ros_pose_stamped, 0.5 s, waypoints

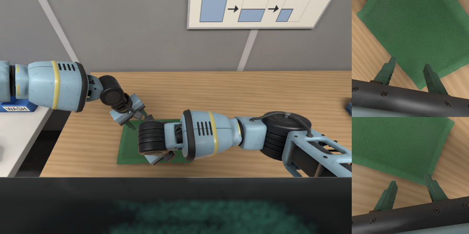R 356 26 892, 30 -14 -94, 56 -78 30, 58. L 489 148 889, 14 -25 -96, -57 77 -29, 58. Base. Head 0 52. Camera 89 0 1434, 62 0 -79, 0 -100 0
right_pose: {position: {x: 0.3557, y: 0.0264, z: 0.8919}, orientation: {x: 0.934, y: 0.314, z: 0.123, w: 0.117}}
right_gripper: {position: 0.0575}
left_pose: {position: {x: 0.4891, y: 0.1480, z: 0.8894}, orientation: {x: -0.308, y: 0.940, z: -0.143, w: 0.028}}
left_gripper: {position: 0.0577}
base: {forward: 0.0000, left: 0.0000, turn_left: 0.000}
head: {pan: 0.000, tilt: 0.908}

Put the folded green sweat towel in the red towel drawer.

right_pose: {position: {x: 0.3791, y: 0.0667, z: 0.8839}, orientation: {x: 0.988, y: 0.117, z: 0.092, w: 0.034}}
right_gripper: {position: 0.0671}
left_pose: {position: {x: 0.5193, y: 0.1095, z: 0.8805}, orientation: {x: -0.115, y: 0.991, z: -0.050, w: -0.045}}
left_gripper: {position: 0.0673}
base: {forward: 0.0000, left: -0.0001, turn_left: 0.000}
